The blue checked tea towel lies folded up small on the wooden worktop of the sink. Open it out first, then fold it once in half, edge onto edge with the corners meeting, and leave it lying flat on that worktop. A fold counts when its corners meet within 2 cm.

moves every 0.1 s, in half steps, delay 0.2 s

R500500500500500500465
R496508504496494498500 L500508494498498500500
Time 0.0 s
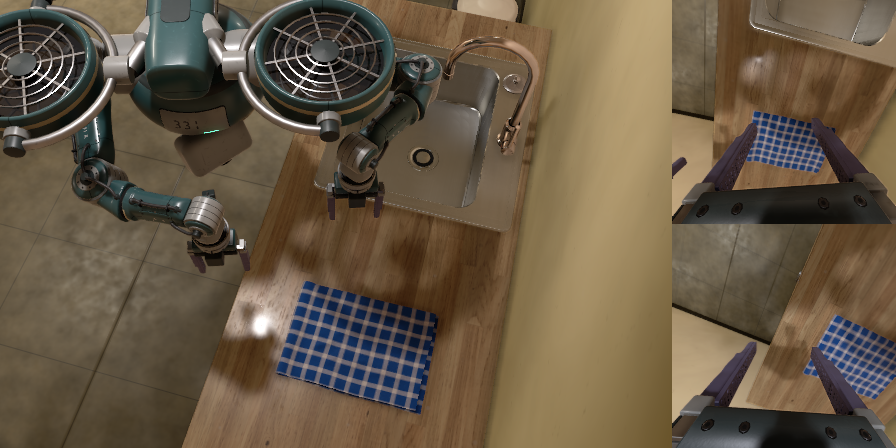C564 R442813378500600500600500506080e391761398 L509802403500600500600500505080e539750449

R488520510490486496500 L498520482496496498500
R482532516486478494500 L494538466494490498500
R478536518484474492500 L491556448490486496500
R478538520482470490500 L489570434486482496500
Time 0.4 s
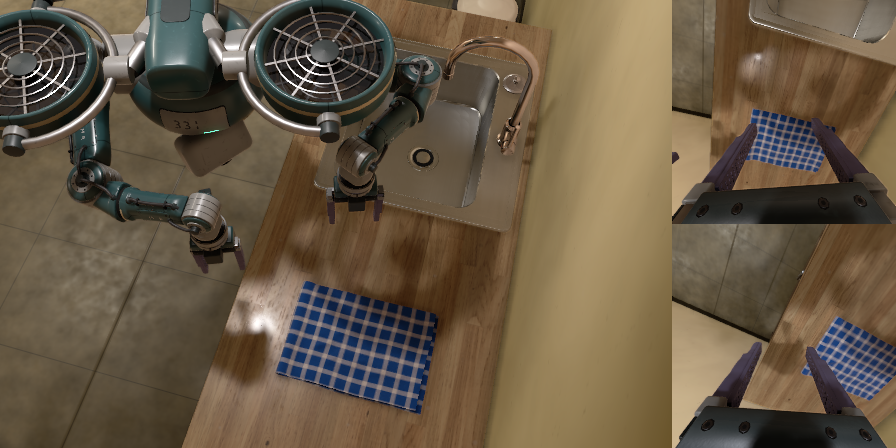C564 R440818380504600493599498517051e386764398 L508807398501600497599499510080e538751447

R478538522482470492500 L489578428484480496500
R478540522482470492500 L489582422482478496500
R480538520482472492500 L489582420482478494500
R478538520482472490500 L487582422482480494500
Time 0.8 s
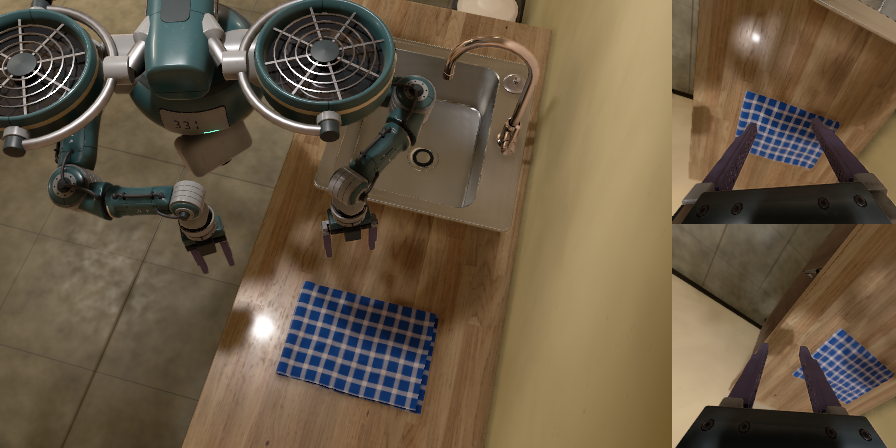C564 R435826384512598482593495537045e374770400 L506823383505599487597498524080e535758438

R478538522482470490500 L487584420482478494500
R478540522484470492500 L487584422482478496500
R480538520484472492500 L489582420482478496500
R478538520482472492500 L491580426482480496500
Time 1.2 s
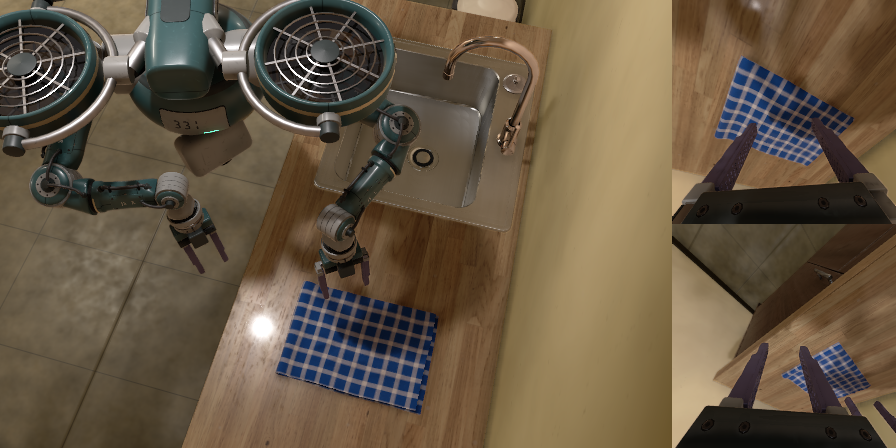C564 R431832388522594474584495553045e363774405 L504837370510597479593498537080e526767428

R476540522482470490500 L489576432484482496500
R480538520482472492500 L492568452488488496500e446532471
R482534518484476492500 L496558472
R488522512490484496500 L502546488496498498500
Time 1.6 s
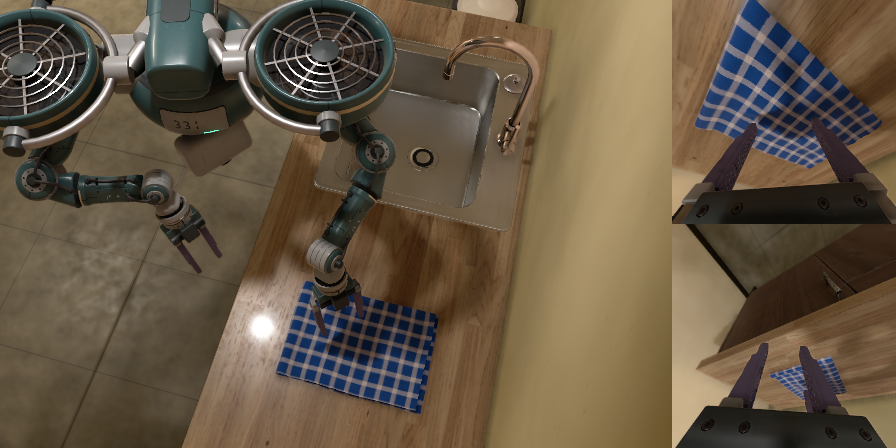C564 R427841392534588467571499571045e352778412 L502854356516594471588500548080e515776421

R492510506496492498500 L502534498
L500524498
L500522500
L500516500
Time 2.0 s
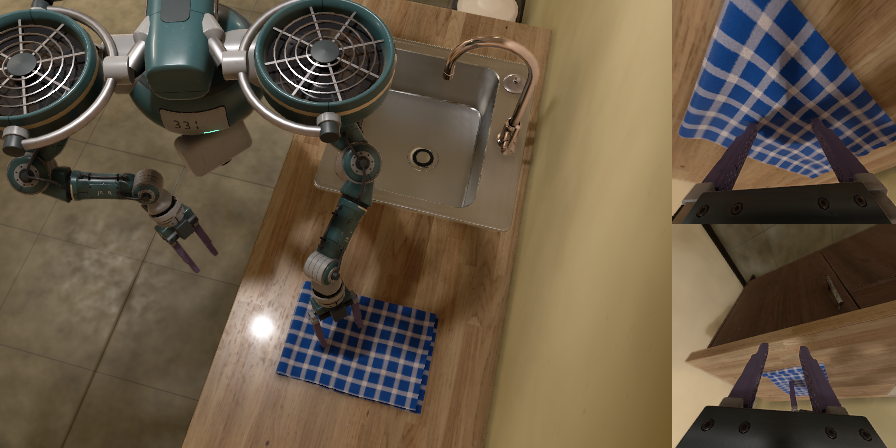C564 R425843393537587467567500575045e349778415 L502861355516594471587500548080e510779420

L500508500
hold
hold
L500504500
L500508500
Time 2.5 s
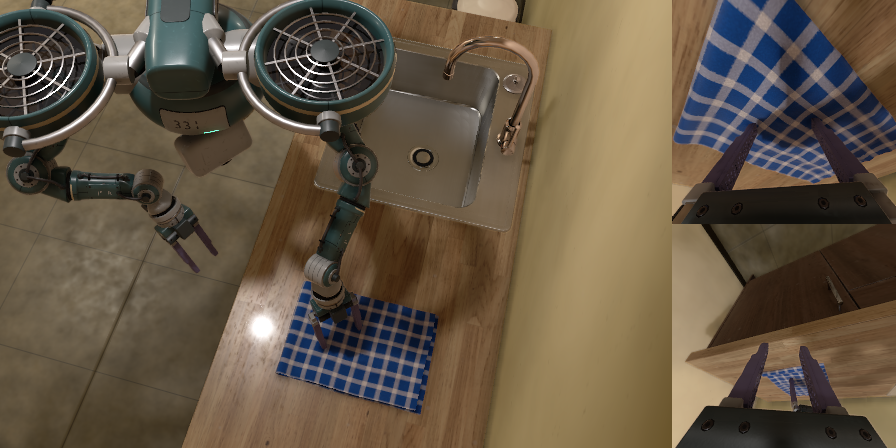C564 R425843393537587467567500574045e349778415 L502862355516594470587500548080e509780420

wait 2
L500508502
L500508504500502500500
L498508518504510500500
L498506534508522502500
L499506550510530504500
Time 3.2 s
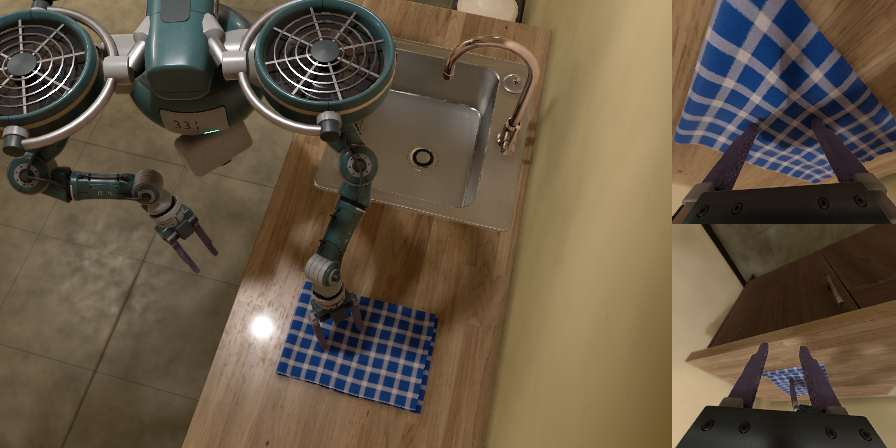C564 R425843393537587467567500574045e349778415 L502862357515594470589500545080e510780420

L499506556512536504500
L497506556514538504500
L495506554514538502500
L493506554514538502500
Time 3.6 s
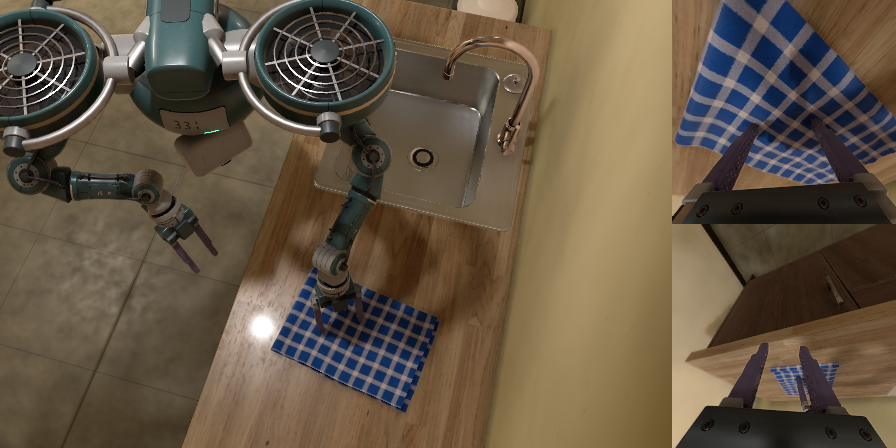C564 R425843393537587467567500575045e349778415 L502862365507596474597500525080e517778425

L491506552514538502500
L489506552514538500500
L487506550514538498500
L487506550514540498500
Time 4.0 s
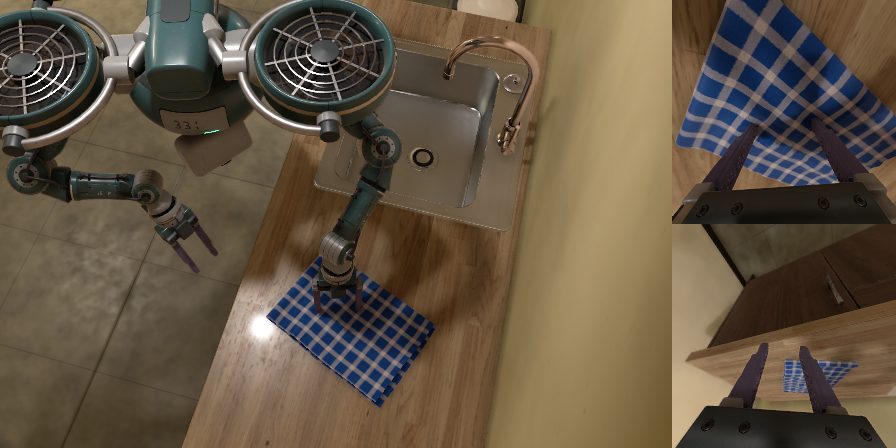C564 R425843393537587467567500574045e349778415 L500862374500598481600500500080e522776429

L487504550514540498500e508488500
L487506550514538498500
L484506548514538496500
L482504548514538496500
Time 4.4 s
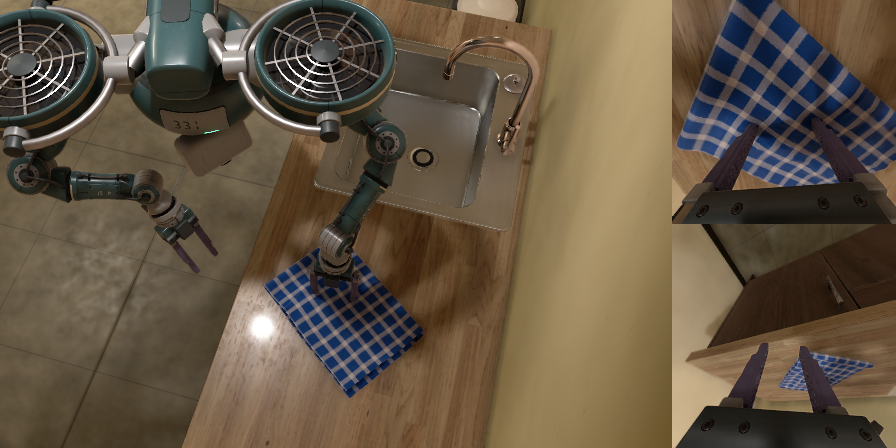C564 R425843393537587467567500574045e349778415 L497863383497599489597500474080e524774430

L482504548512540494500
L482504546510540494500
L482504546508540496500
L480504548506540498500
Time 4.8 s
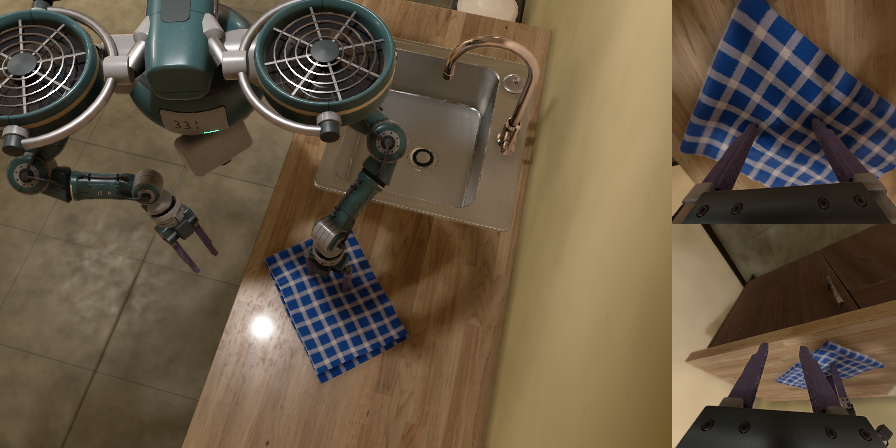C564 R425843393537587467567500574045e349778415 L494863392499600497586499450080e524774430

L480504548504540498500
L478504548502540498500
L478504546502540498500
L478504548502540500500
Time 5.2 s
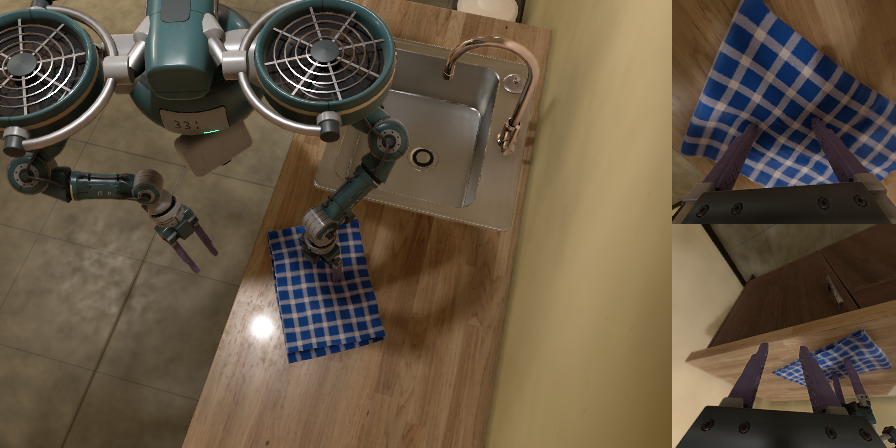C564 R425843393537587467567500574045e349778415 L489863401500600499567500426080e525774432

L480504546502540500500
L480504544502536500500
L482504538502530500500
L488504524500520500500
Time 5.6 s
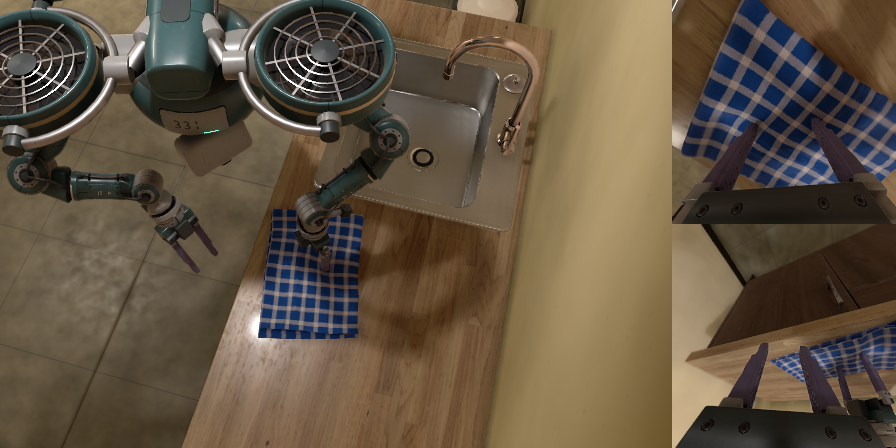C564 R425843393537587467567500574045e349778415 L485863410500600500547500412080e526774433

hold
hold
L500504504
hold
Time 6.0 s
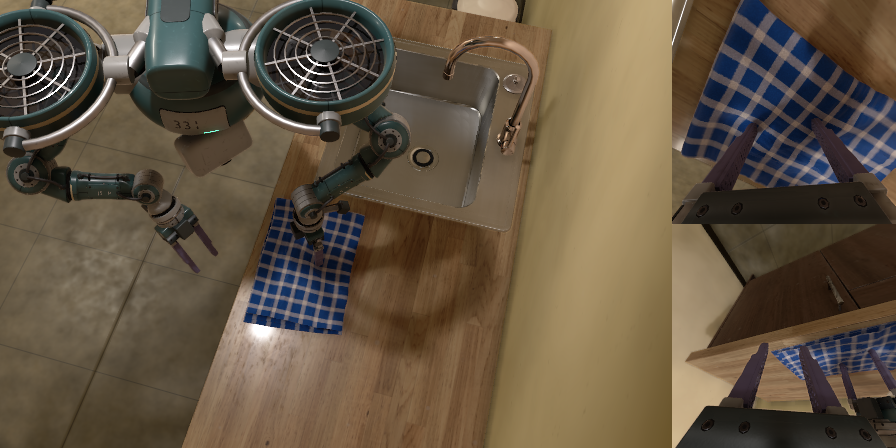C564 R425843393537587467567500574045e349778415 L484863411500600500541500409080e526774434

R502502496 L500496504
R504504488 L500480504
R504504482 L498462498500496500490
R504502482 L492452488500488500460
R504502486 L484458480500478500500
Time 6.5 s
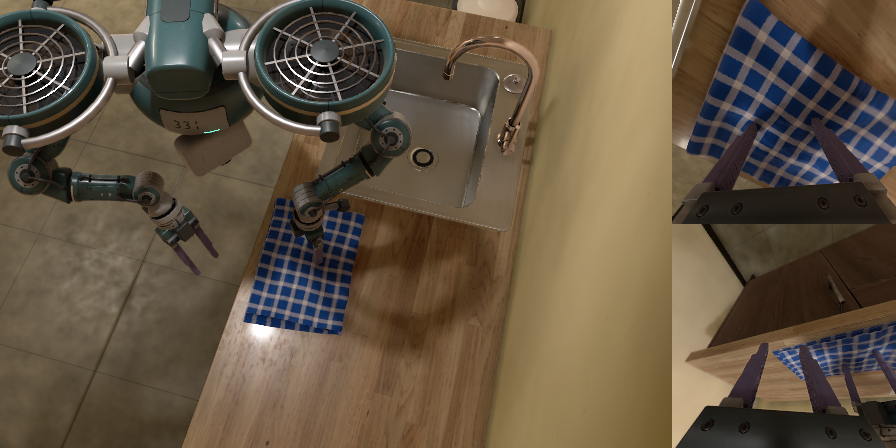C564 R426843391537587467567500574045e350778414 L484859412500600500542500409080e528773434

L478474474502470500500
L474488470500464500500
L474496470500462500500e478506472
L476500472500462500500
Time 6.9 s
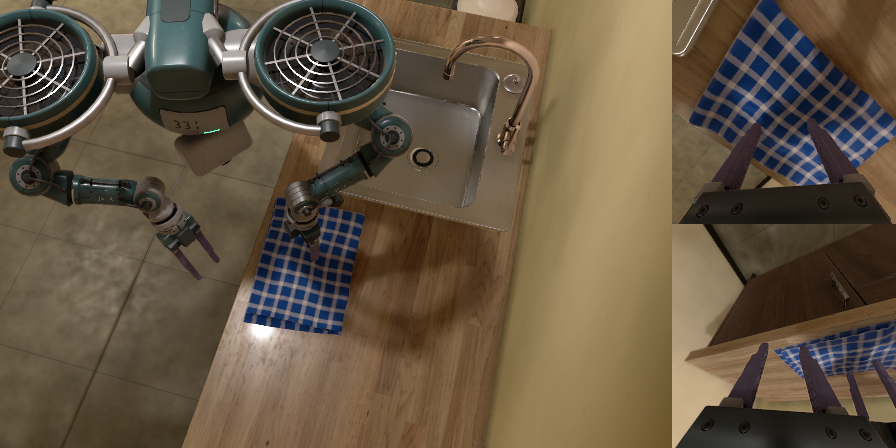C564 R426844389537587467567500574045e350778414 L479853406500600500561500421054e526772431

L476500470500462500500
L476500472500464500500
L476498472500464500500
L478498472500462500500
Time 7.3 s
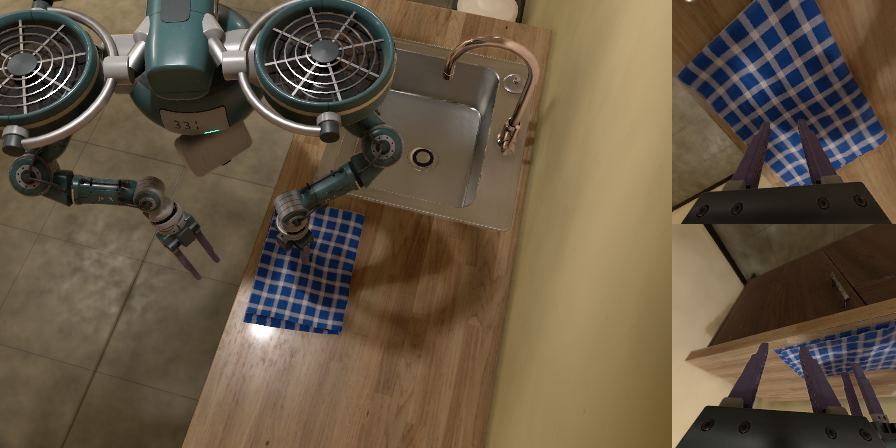C564 R426844389537587467567500574045e350778414 L475853401500600500578500437040e521774426

L476498472500462500500
L476500472500462500500
L476498472498462500500
L478498472498462500500
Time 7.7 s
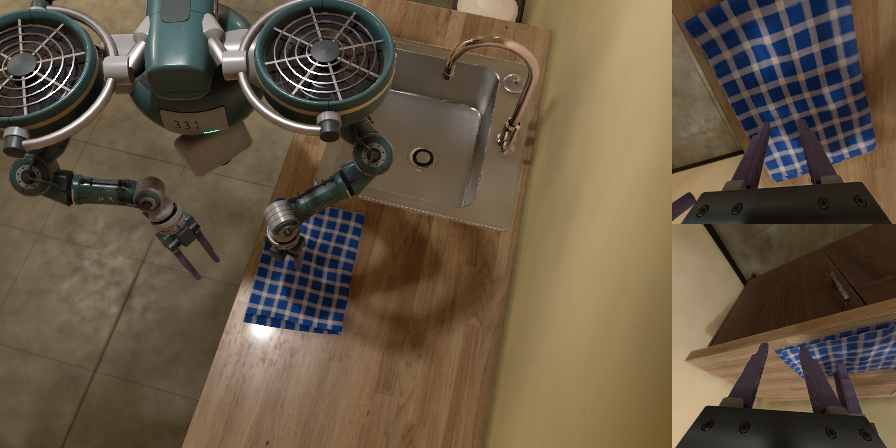C564 R426844389537587467567500574045e350778414 L470852395500600501593500462040e516776422

L478498474498464500500
L478500472500464500500
L478498472500462500500
L478498472500462500500
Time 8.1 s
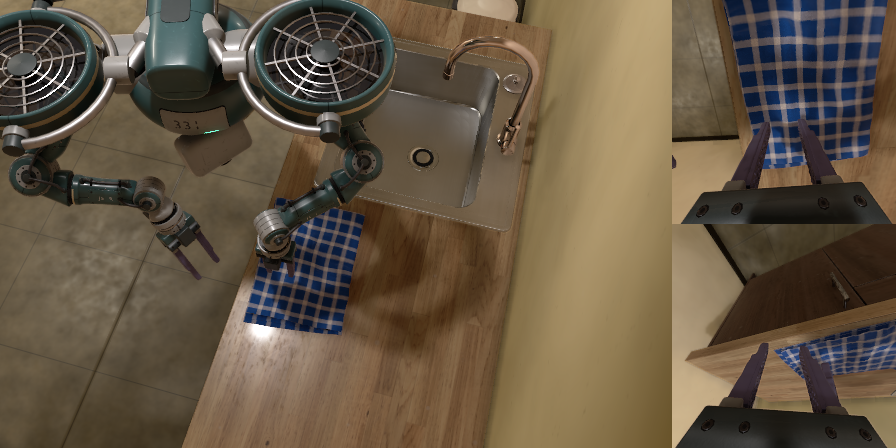C564 R426844389537587467567500574045e350778414 L465852389500600500599500487040e511778420

L476498472500462500500
L476500472500462500500
L476498472498462500500
L478498472498464500500
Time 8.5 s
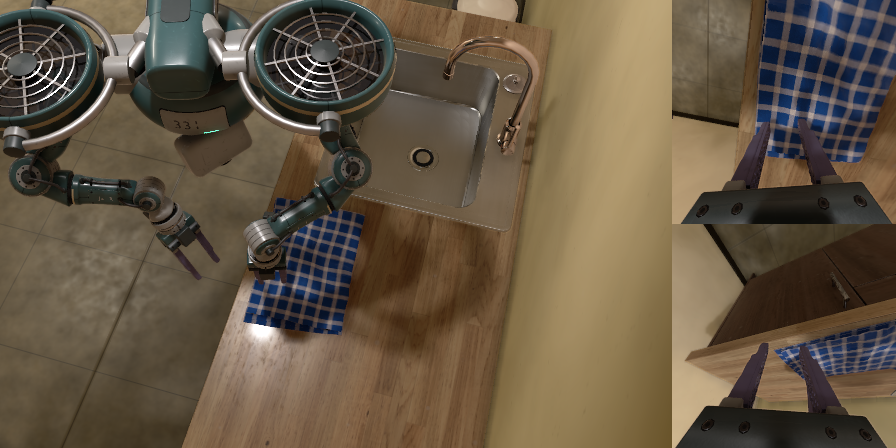C564 R426844389537587467567500574045e350778414 L461852384500600501599500514040e504780417

L476498472498464500500
L476498470500462500500e464496484
L474498470500462500500e462494484
L476498468500464500500
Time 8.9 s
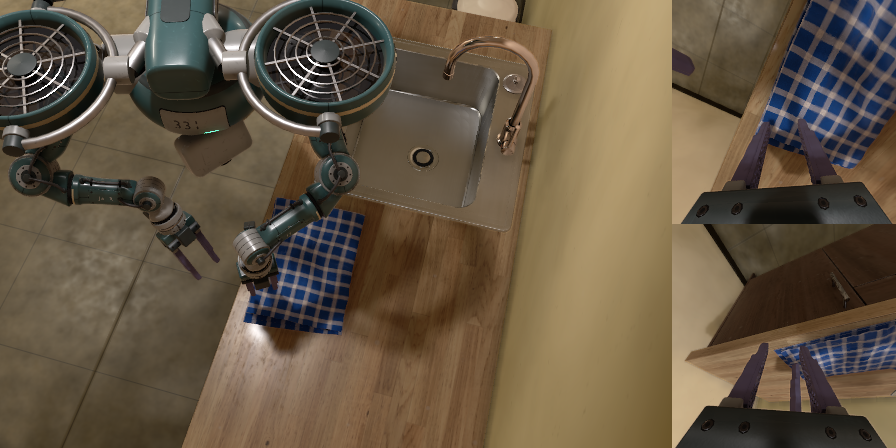C564 R426844389537587467567500574045e350778414 L456851378500600501592500539040e498780414

L476500472498468500500
L484498480498476500500
hold
hold
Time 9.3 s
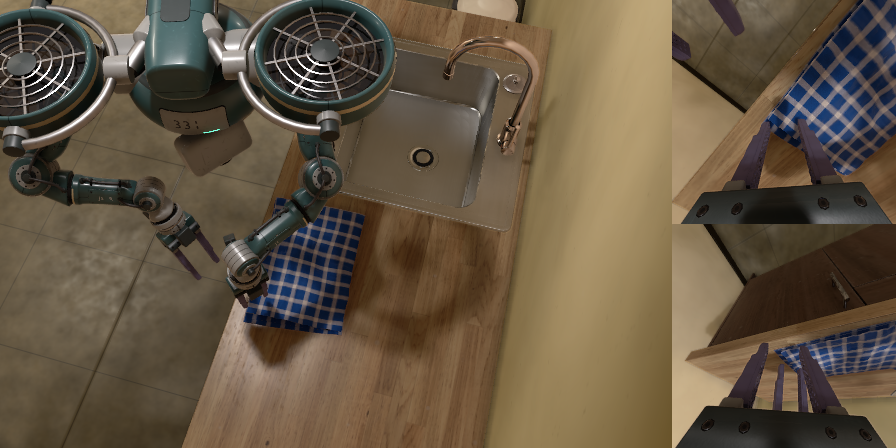C564 R426844389537587467567500574045e350778414 L452851373500600500583500556040e491779412

hold
L502514500
L504526500500502500500
L506536502
L508538504500504500500
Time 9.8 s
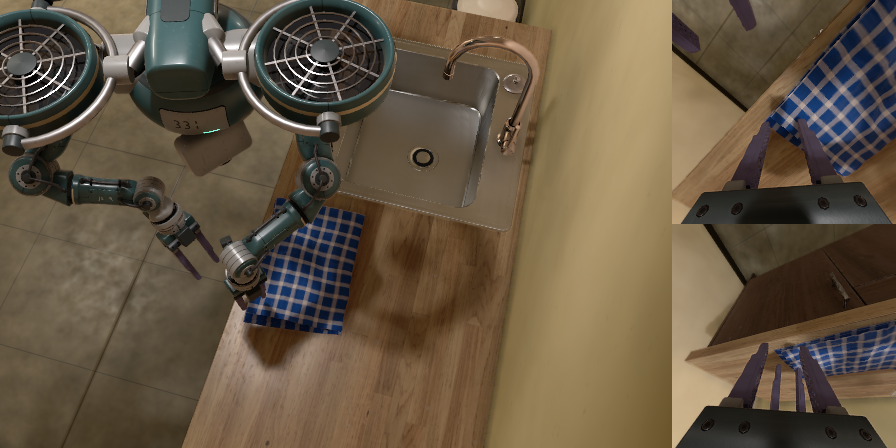C564 R426844389537587467567500574045e350778414 L452853373500600500582500557040e490780412

L506534504
L504528502
L500524500
L500520500
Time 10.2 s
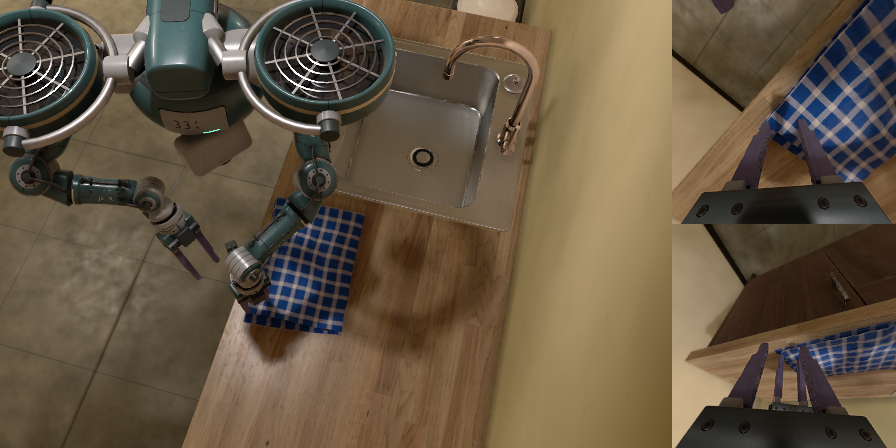C564 R426844389537587467567500574045e350778414 L453860374500600500583500555040e488783413

L500512500
hold
hold
L500504500500500500497
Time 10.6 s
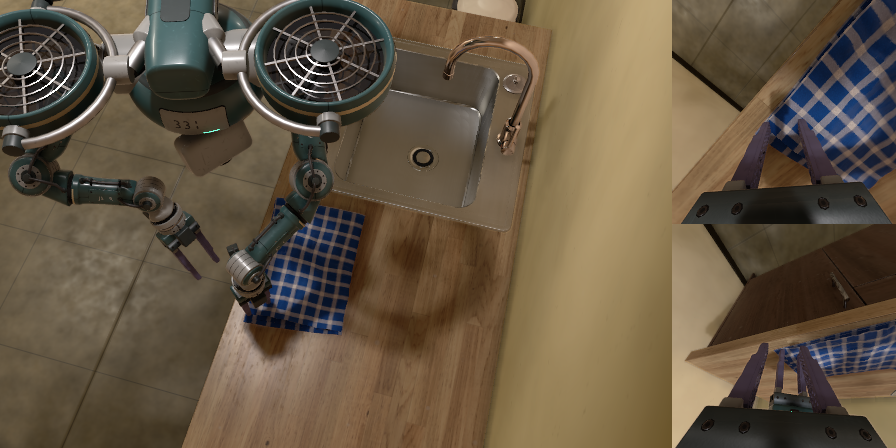C564 R426844389537587467567500574045e350778414 L453862373500600500583500555040e487783414

hold
hold
hold
L502504502500500498497
hold
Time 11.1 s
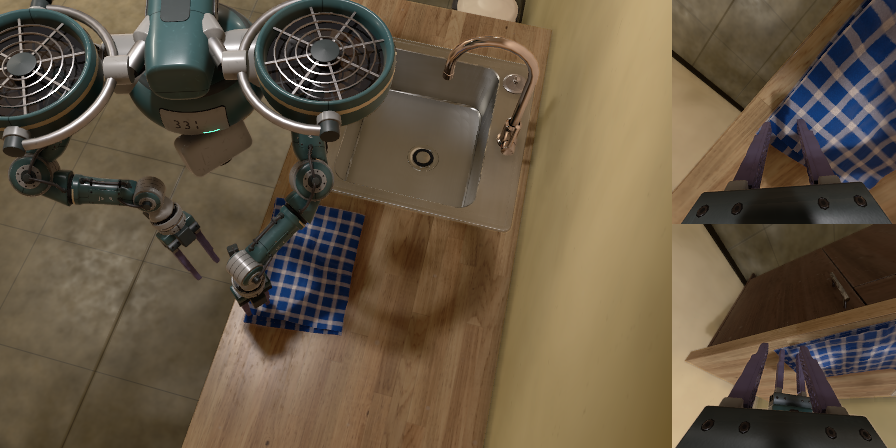C564 R426844389537587467567500574045e350778414 L453863373499600500584501555037e487783414

L502504504502498500497
L502504504502498500500
L502504504502500500497
hold
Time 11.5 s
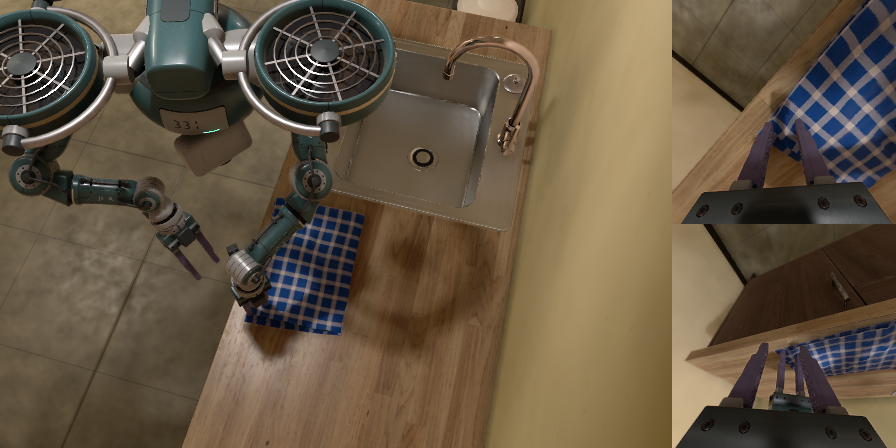C564 R426844389537587467567500574045e350778414 L453862373499600500583501556032e487783414

L502504502500500498497
hold
L502504504500500500497
hold
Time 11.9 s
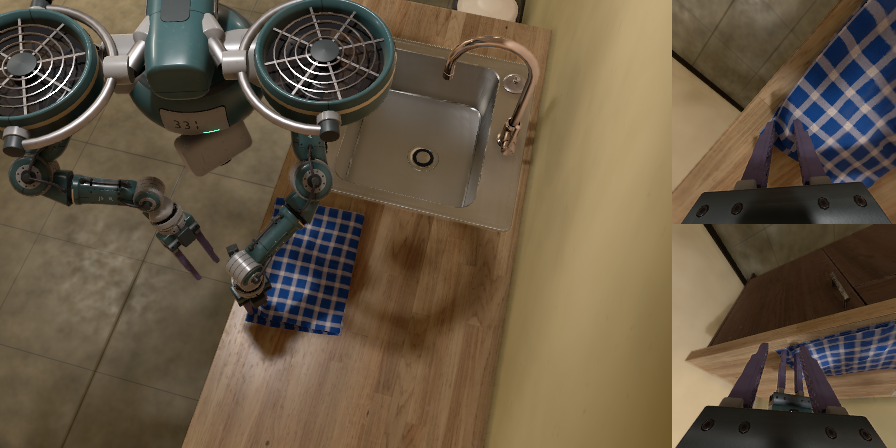C564 R426844389537587467567500574045e350778414 L453862373500600499583500555026e487783414

L502504504502500500497
hold
L502504502502500498497
hold
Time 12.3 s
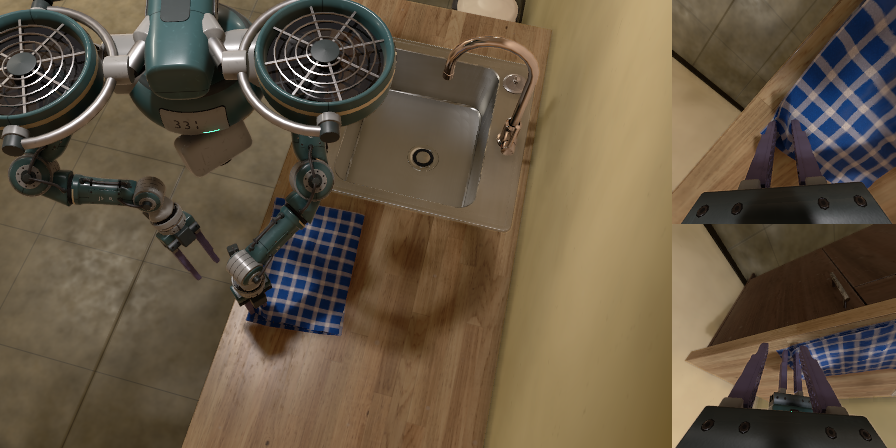C564 R426844389537587467567500574045e350778414 L453862373499600500584501555018e487783414

L502504504500498500497
hold
L504504502500500500497
L502504502
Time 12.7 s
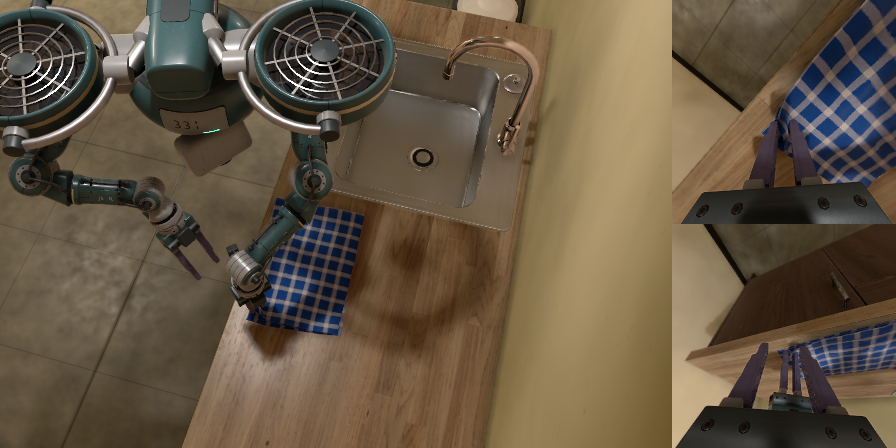C564 R426844389537587467567500574045e350778414 L453862373499600499583501555013e487784414

L502504502502500498497
hold
L502504502500500500497
L502504504500500500500
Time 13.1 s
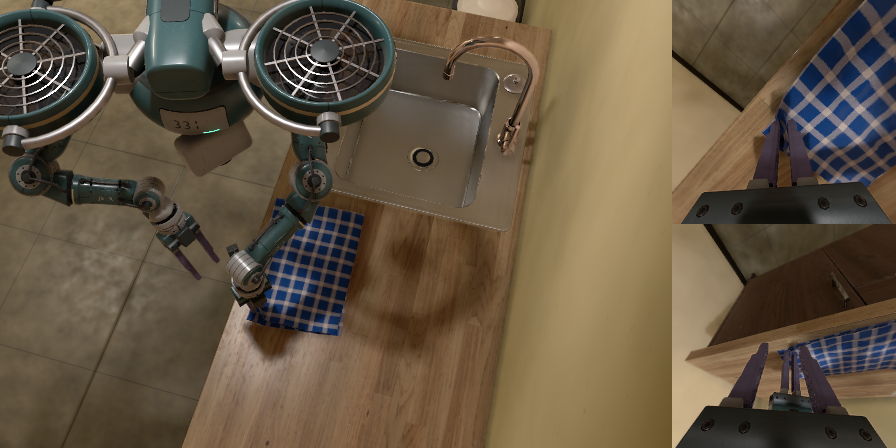C564 R426844389537587467567500574045e350778414 L453862373500600500583500555007e486783414

L502504504500498500497
hold
hold
hold
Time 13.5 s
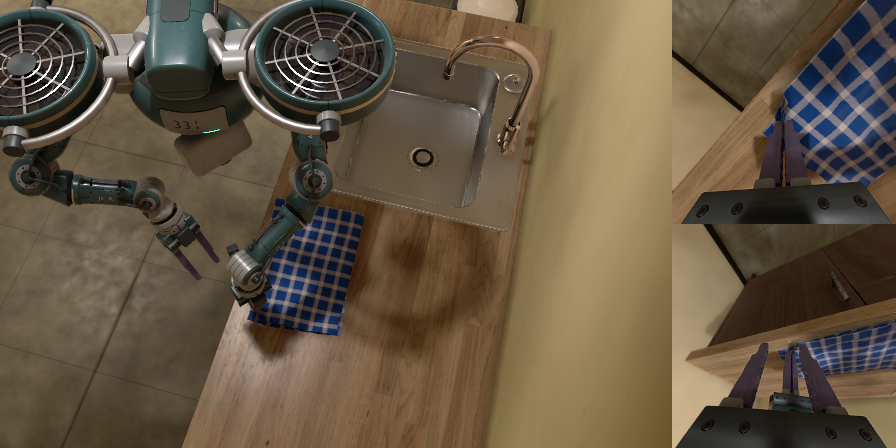C564 R426844389537587467567500574045e350778414 L453862373499600500583501556002e487784414

R512504498 L508490504502504498500
R526510496 L518474504502506498507
R540512492e538510482 L530452502500510500500
R544512490 L540438502500512500500
R546512490 L558438505500520500500e572468503
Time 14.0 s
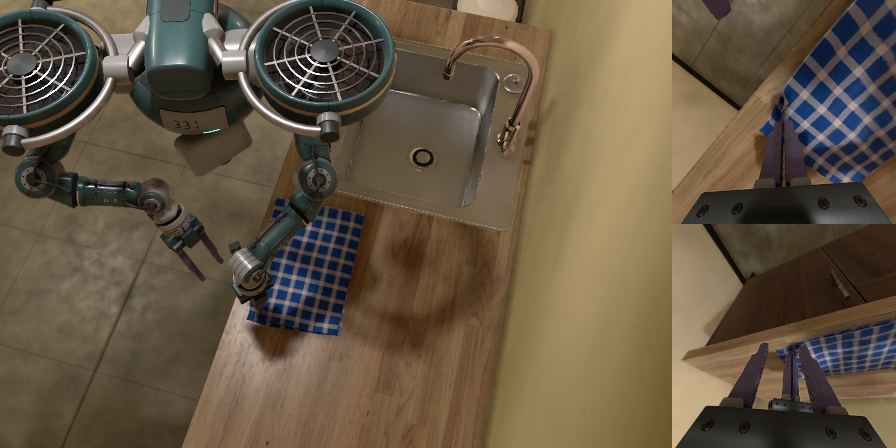C564 R431845389537587467567500575045e355780412 L456858374500600500585500552002e492782414

R546514490 L576448507502526500500
R546514490 L592464509502532500500
R546514490 L598476509502534500500
R546512492 L594484509500532500500
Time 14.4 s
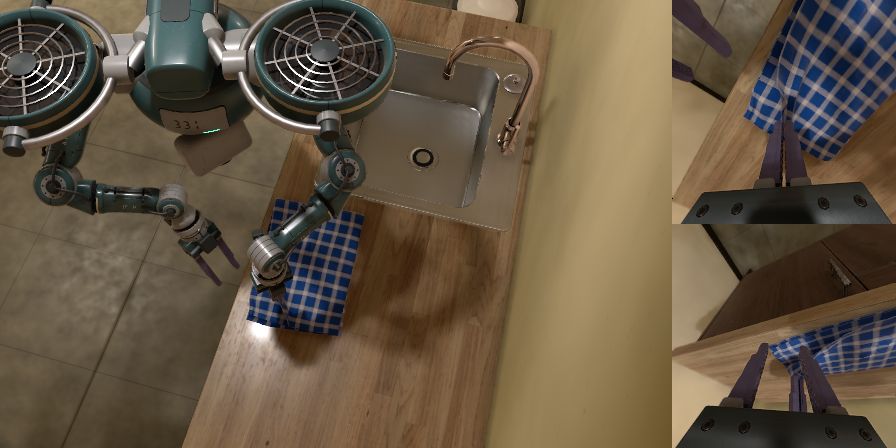C564 R441848386537587467567500574045e364782409 L473846375500600500594500534003e507776416

R546512492 L584486507500528500500
R544514490 L562490505500522500500
R544514490 L542494504500516500500
R538512492 L520498502
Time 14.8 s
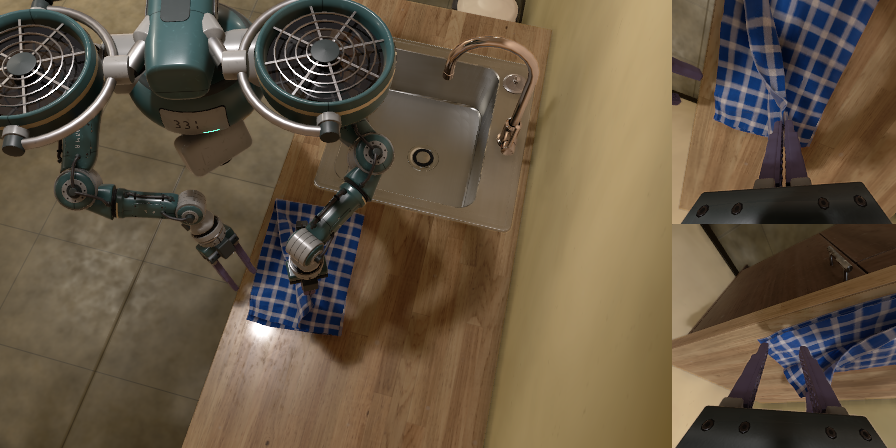C564 R450851384537587467567500574045e373784409 L488844377500600500599501517003e518772422

R532508494
R516504496
R506502498
hold
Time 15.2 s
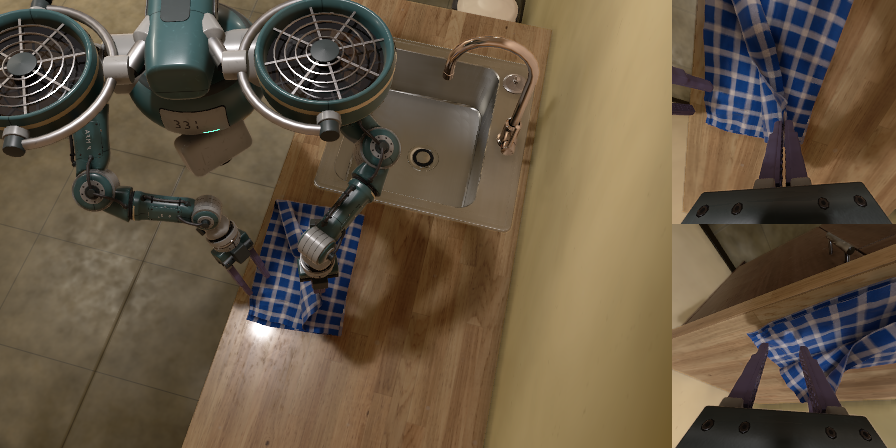C564 R456852383537587467567500575045e380785409 L490844377500600500599501515003e519772423

R500500500
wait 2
R508508492
R518518484
R526524480
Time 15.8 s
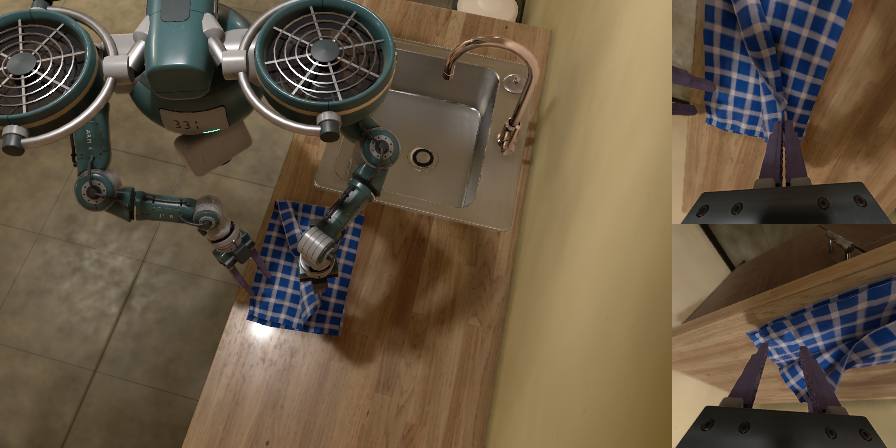C564 R456853383537587467567500574045e381786409 L490844377500600500599501515003e519772423

R524526480
R516526486
R508524492
R502524498
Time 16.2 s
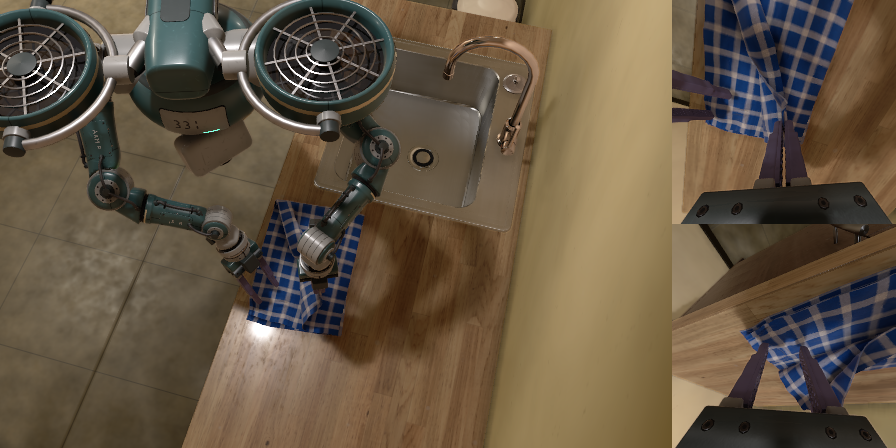C564 R461859379537587467567500574045e387787410 L490844377500600500599500515003e519772423

R500522500
R500514500
hold
hold
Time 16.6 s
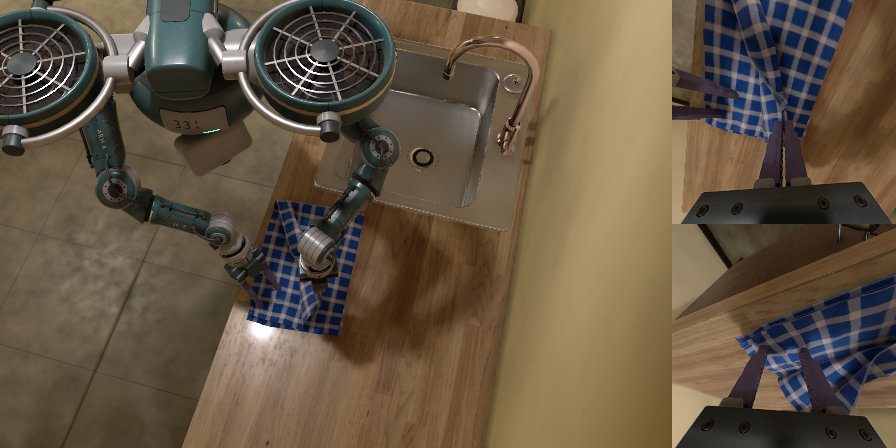C564 R461862379537587467567500575045e389788412 L490844377500600500599500515003e519772423

R500502500500500500497
hold
hold
R500502502500500500497
hold
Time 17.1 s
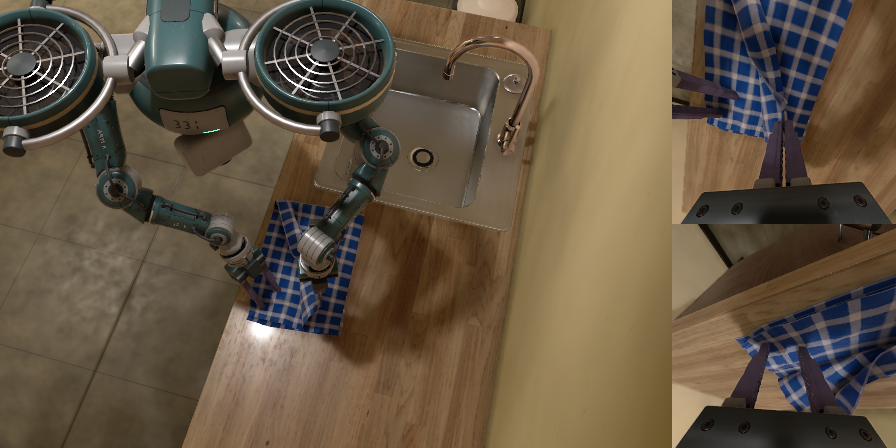C564 R461862378537587466567500575039e389788412 L490844377500600500599500515003e519772423

R498502502500500500497
hold
R498502502502500500497
hold
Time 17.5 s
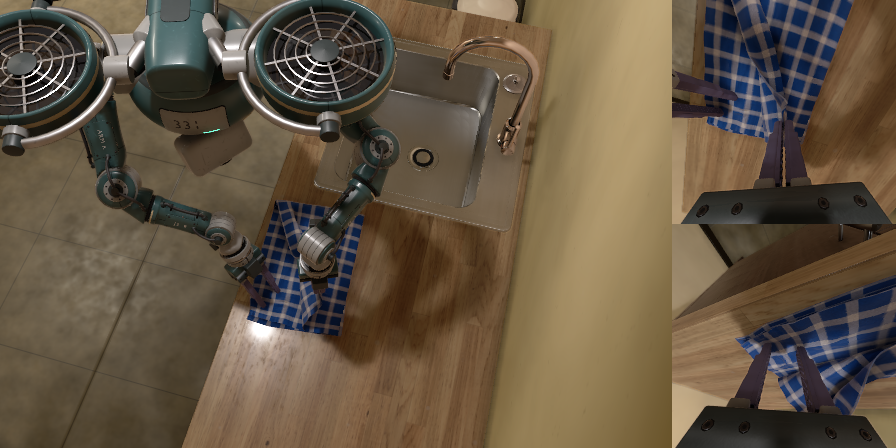C564 R461862379537586466567500575036e389788412 L490844377500600500599500515003e519772423

R500502500500500500497
hold
R500502502500500500497
hold
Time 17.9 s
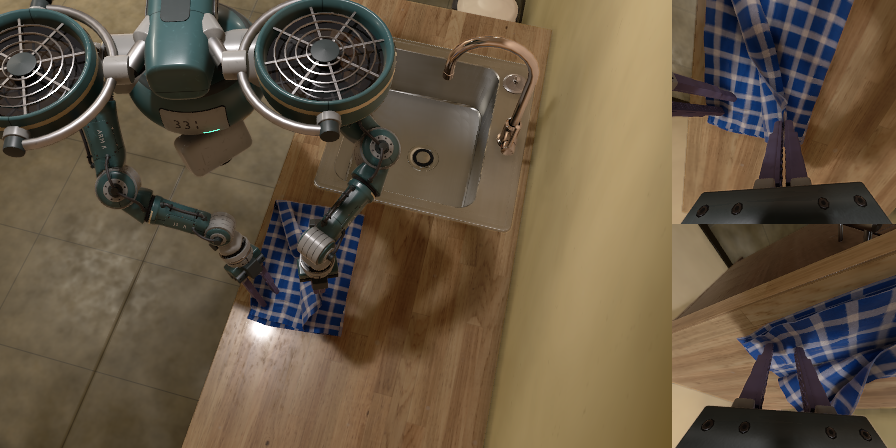C564 R461862379537586466567500575031e389788412 L490844377500600500599500515003e519772423

R500502500502500500497
hold
R498502500500500500497
hold
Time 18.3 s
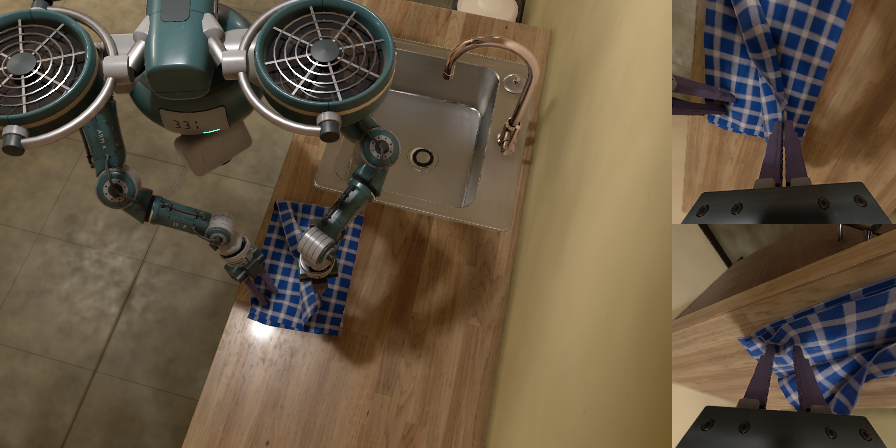C564 R461862378538587467567500575022e389788412 L490844377500600500599500515003e519772423

R500502502500500500497
hold
R500502502502500500497
hold
